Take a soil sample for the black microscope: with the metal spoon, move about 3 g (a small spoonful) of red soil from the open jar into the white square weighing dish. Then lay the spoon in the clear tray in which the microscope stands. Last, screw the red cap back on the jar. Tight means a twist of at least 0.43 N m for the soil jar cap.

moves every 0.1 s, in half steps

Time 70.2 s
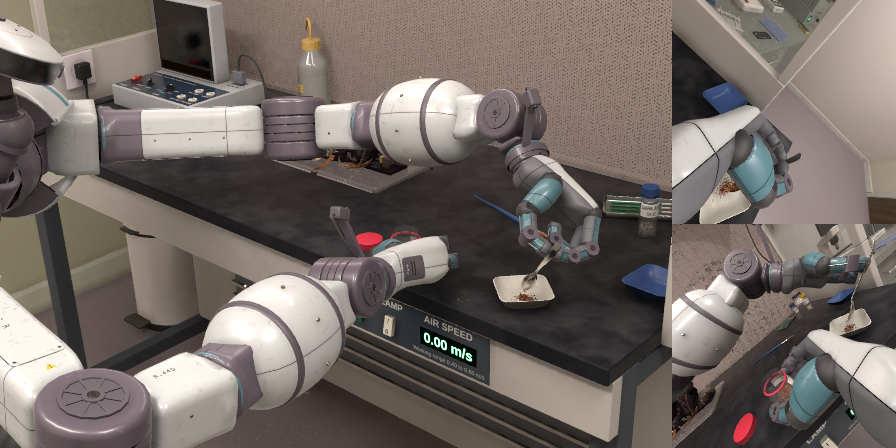C524 R518674604493537592600500508044t522523653i530587654m505588654e428651459 L564656561461541418412456520000t524455634i528434636m509445584e472648679

L506494516473504510500
L504492515477502508500
L502494511483502507500
L503496507488502506500
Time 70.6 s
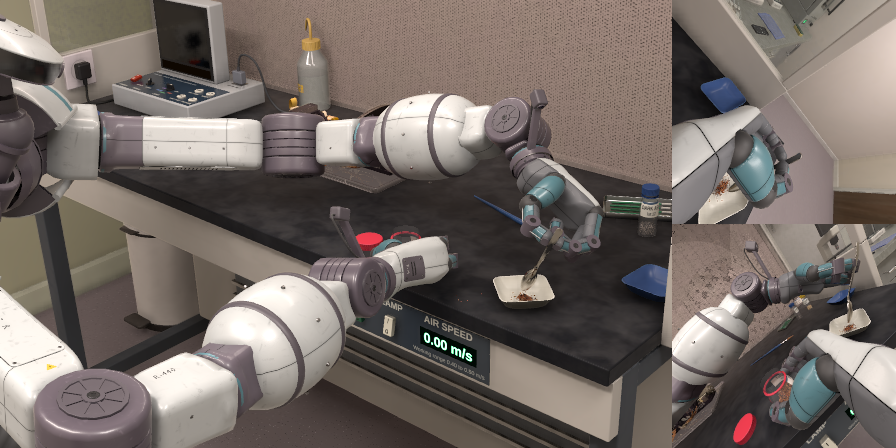C524 R518674603493537592600500508044t522523653i530587654m505588654e428651459 L565654564457524413416455529000t524455634i528434636m509445584e471656680

L502500501
L502502501497500500500
L500500500
hold
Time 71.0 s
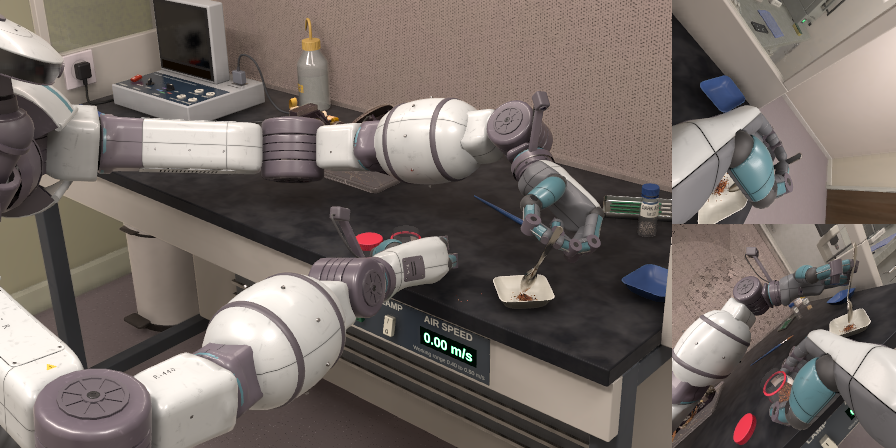C524 R518674603493537592600500508044t522523653i530587654m505588654e428651459 L565654565456521413416455531000t524455634i528434636m509445584e471657679

L500498497503500500500
L499488492510500497500
L496476485518500496500
L492462477527500492500
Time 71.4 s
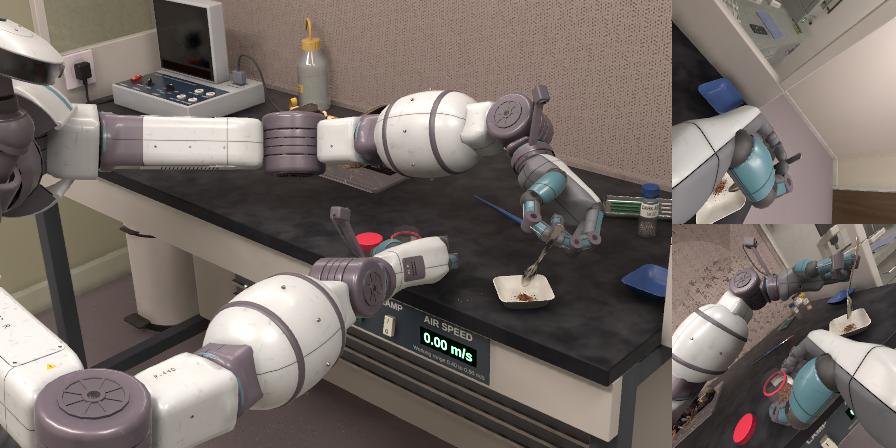C524 R518674604493537592600500508044t523523653i530587654m506588654e428651459 L565652564456525414416455529000t524455634i528434636m509445584e472653678

L490456473534500490500e511412481
L491454479536498487500
L492460494538496488500
L491472520537494489500
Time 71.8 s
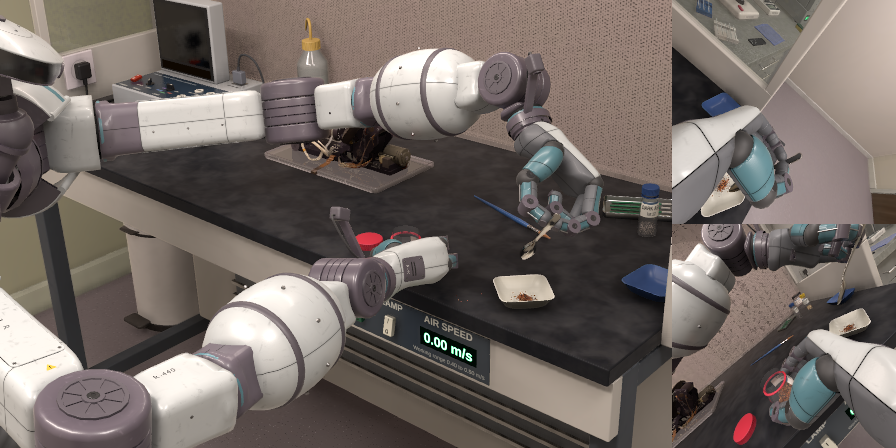C524 R518674603493537592600500508044t522523653i530587654m506588654e428651459 L563644560461551424412455515000t524455634i528434636m509445584e473635675

L492482546535490488500
L493496576533486489500
R500500503 L493504596533484489500e479452571
L495510604533482489500e474456575
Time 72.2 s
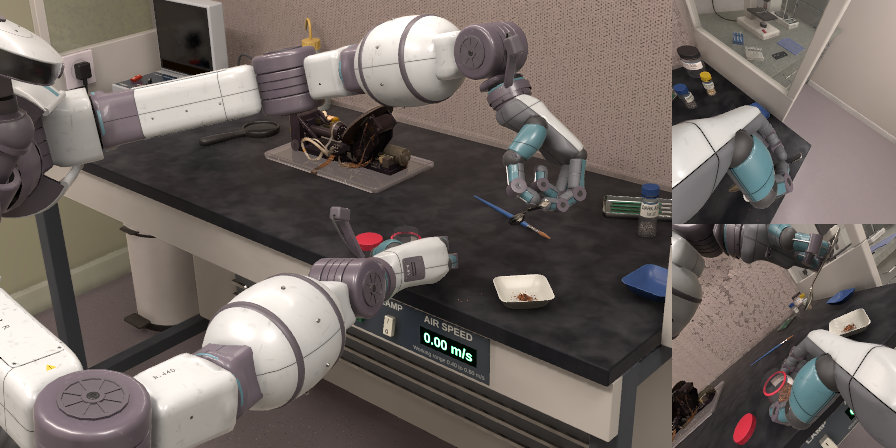C524 R518674603493537592600500508044t523523653i530587654m506588654e428651459 L562643574473571435408461496000t524455634i528434636m509445585e470624685

L493508603531482488500e471458572
L489508602530482489500
R500502500 L483510603531482490500
L476512603531482490500
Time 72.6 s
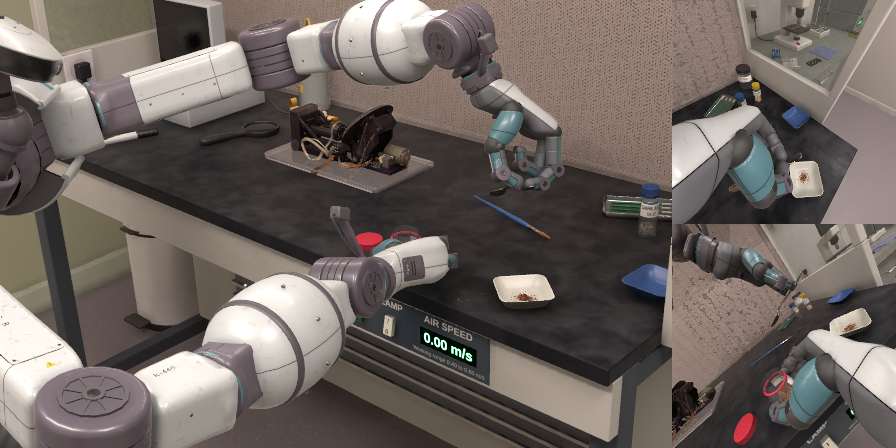C524 R518674604493537592600500508044t523523653i530587654m505588654e428650459 L560645597488586450407472475000t524455634i528434636m509445584e464617701

Re501500498 L471512600531482490500e466472562
L464510599530484492500e463468559
L456510596527484492500
L451508593526486491500
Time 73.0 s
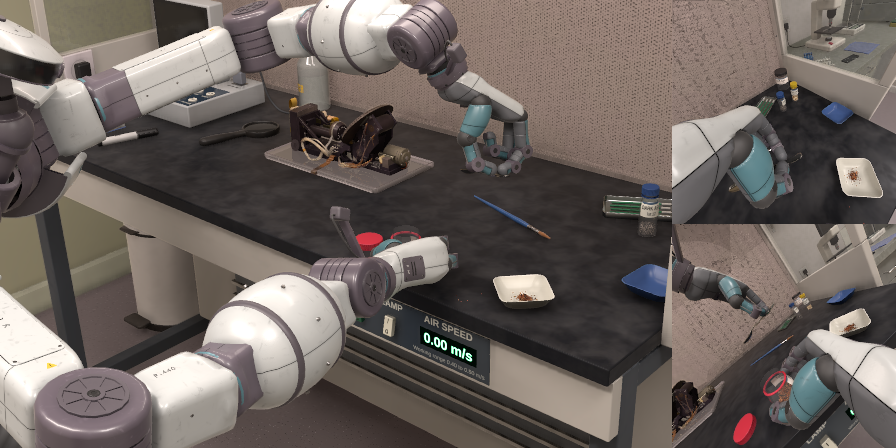C524 R518674604493537592600500508044t523523653i530587654m506588654e429650459 L553648619500595468410486459000t524455634i528434636m509445584e456612715

L444512590526486494500
L439510586526486494500e458486556
L434508583523486495500e453482555
L431508581522488493500e452486554
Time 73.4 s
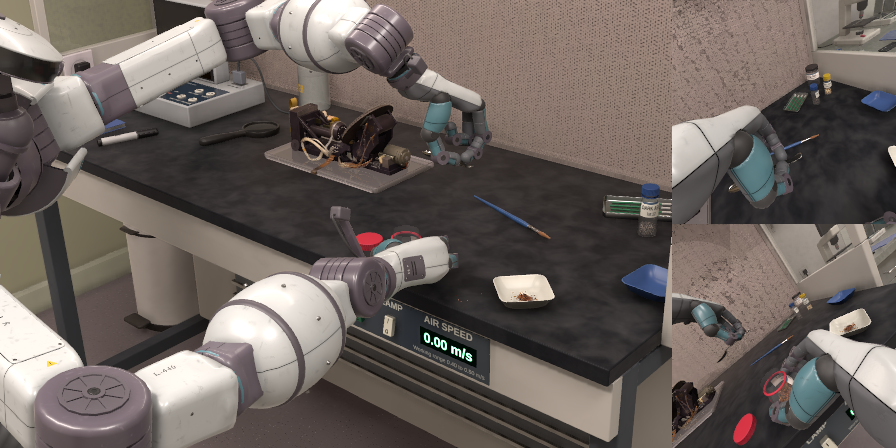C524 R518674604493537592600500508044t523523653i530587654m506588654e429650459 L540650639509598485415500448000t524455634i528434636m509445584e446609727

L428510581522488496500
L427508578522488496500
L427510578522488496500
L427510578522488496500e452500547
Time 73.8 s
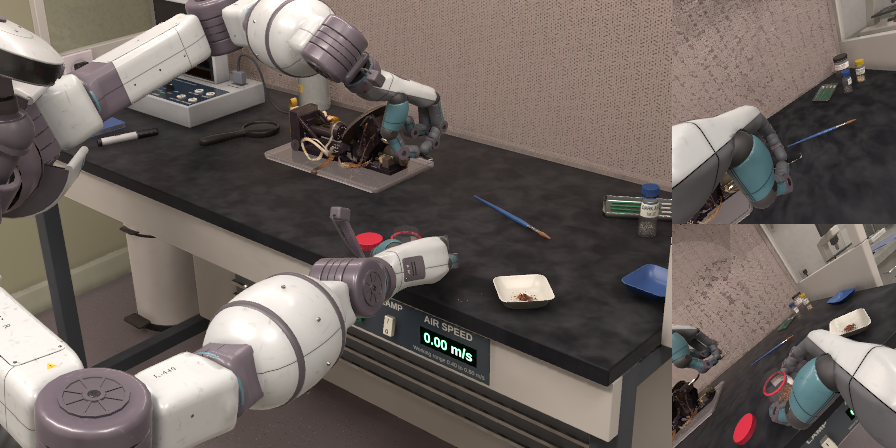C524 R518674604493537592600500508044t523523653i530587654m506588654e429650459 L525652656515599501420513441000t524455634i528434636m509445584e435610739

L427510578521486495500e452500544
L427510578521486495500e450504543
L429512580522488496500e450512543
L434510576522488496500e452514540
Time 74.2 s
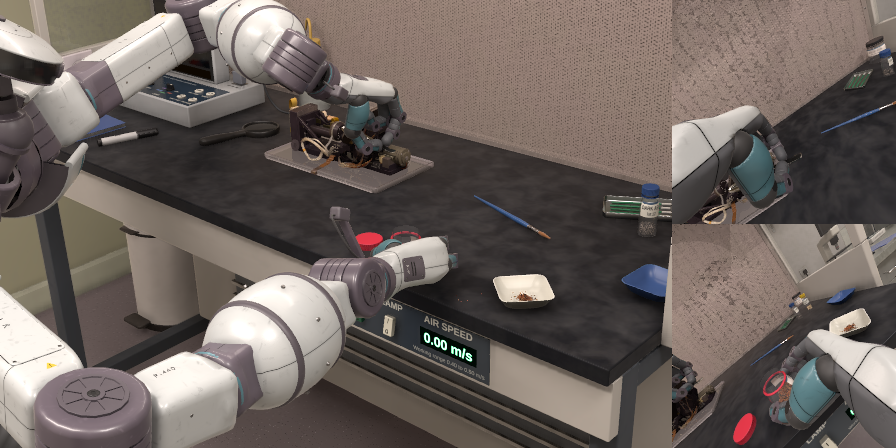C524 R518674604493537592600500508044t523523653i530587654m506588654e429650459 L509654674520597517427526437000t524455634i528434636m509445584e424611749

L439508569520488497500e456514535
L451508551514490498500e463508528
L468504534510494500500
L487502515
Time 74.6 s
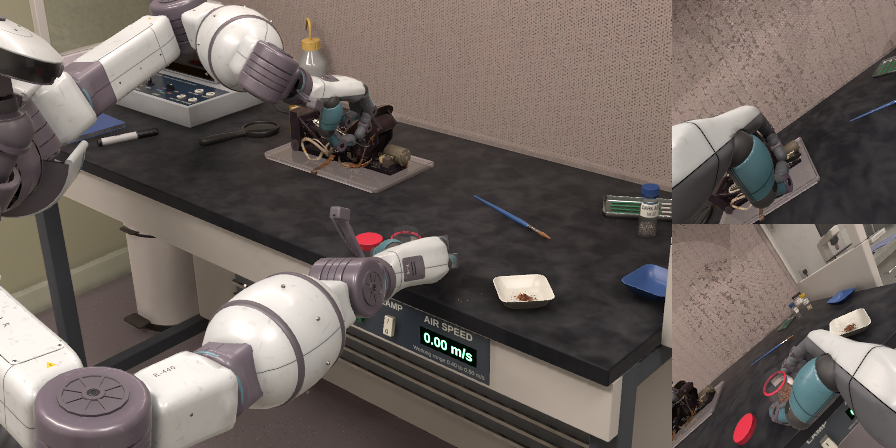C524 R518674604493537592600500508044t523523653i530587654m506588654e429650459 L499655686522594528432535435000t524455634i528434636m509445584e416614755

hold
L500500500
hold
hold
hold
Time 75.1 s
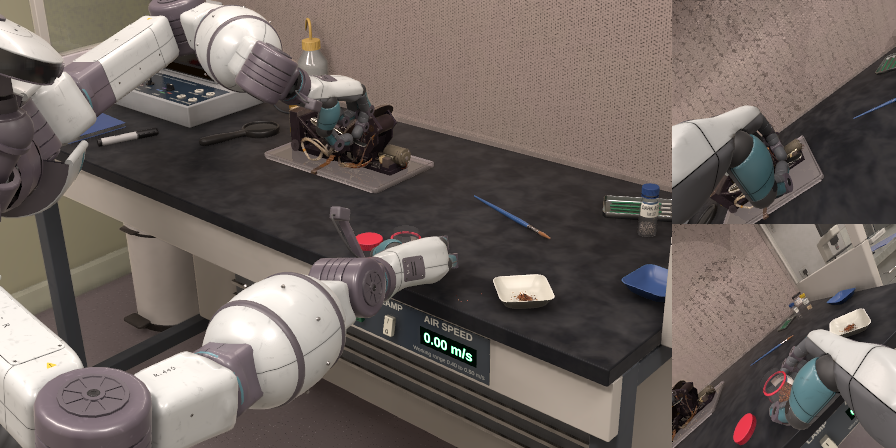C524 R518674604493537592600500508044t523523653i530587654m506588654e429650459 L498655687520594529432535435000t524455634i528434636m509445584e415614755

L503502500
hold
L502502501
hold
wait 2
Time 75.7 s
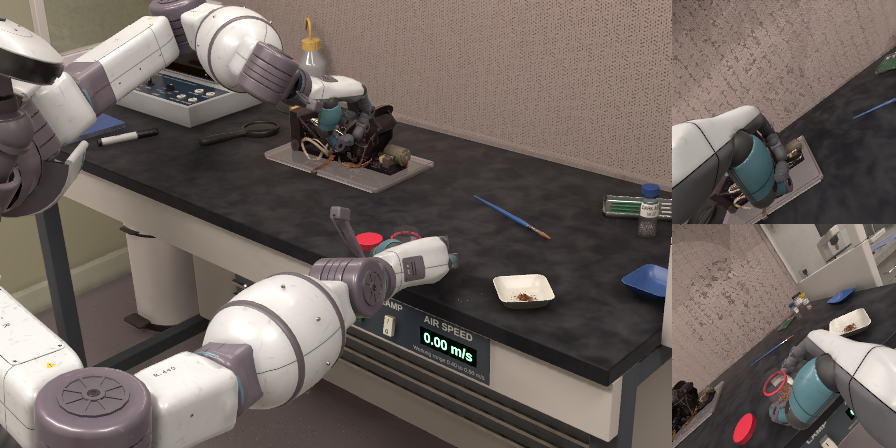C524 R518674604493537592600500508044t523523653i530587654m506588654e429650459 L499655687520594529432535435000t524455634i528434636m509445584e415614755

L505512503
L509526509
L516546516
L519558521501500498500
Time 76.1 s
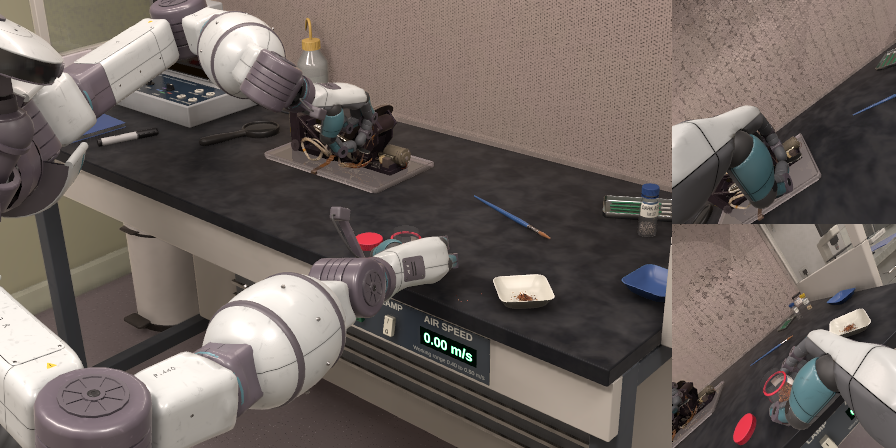C524 R518674604493537592600500508044t523523653i530587654m506588654e429650459 L500660689520594529432535435000t524455634i528434636m509445584e415616756

L520562524e494524508
L515556523e491520509
L509542519e489512509
L505530513e494514505
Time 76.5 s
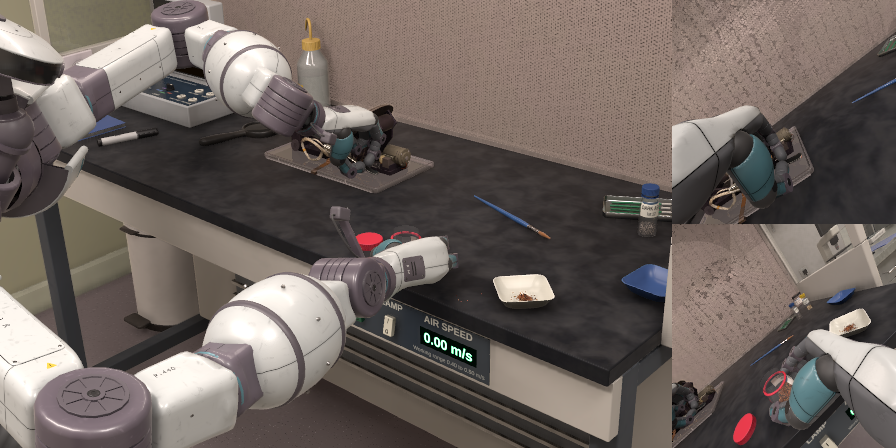C524 R518674604493537592600500508044t523523653i530587654m506588654e429651459 L504672693521593530432535435000t524455634i528434636m509445584e414621757

L503514507e494506505
Le500502500
hold
R500500500
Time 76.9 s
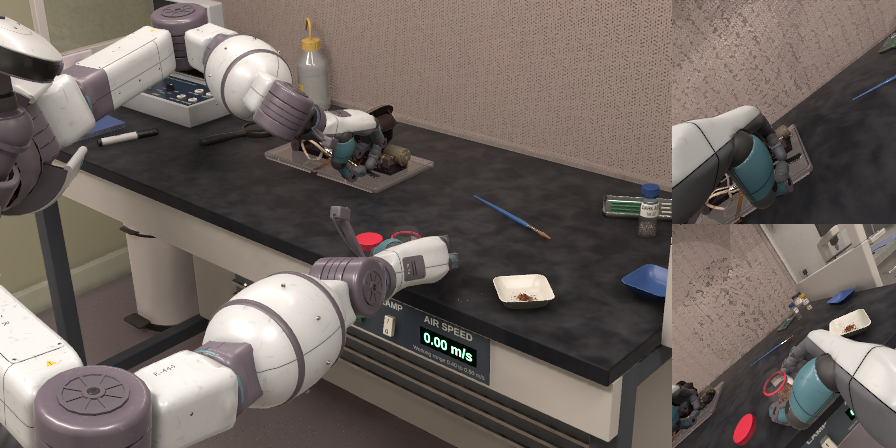C524 R518674604493537592600500508044t523523653i530587654m505588654e428649459 L504673694521593530433536435000t524455634i528434636m509445584e413622758

hold
hold
L501504498
L501508498
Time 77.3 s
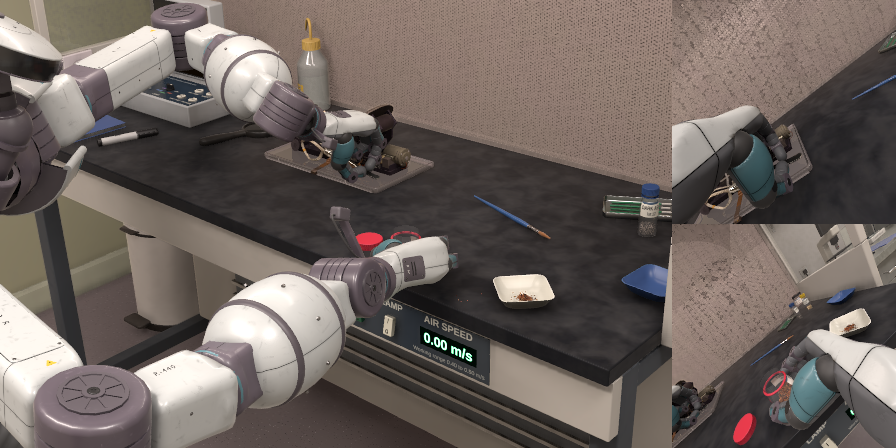C524 R518674604493537592600500508044t523523653i530587654m506588654e428650459 L504674694521593529432536435000t524455634i528434636m509445585e413622758

L500510500
L502510501
L500510500
L500508500
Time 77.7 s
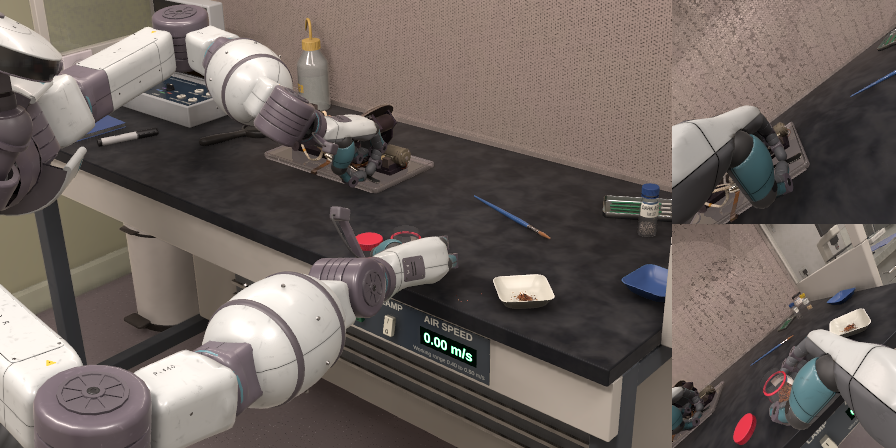C524 R518674604493537592600500508044t523523653i530587654m506588654e428650459 L504677694521593529432536435000t524455634i528434636m509445585e414623758

L500508500
L500510500
L500510500
L501510498
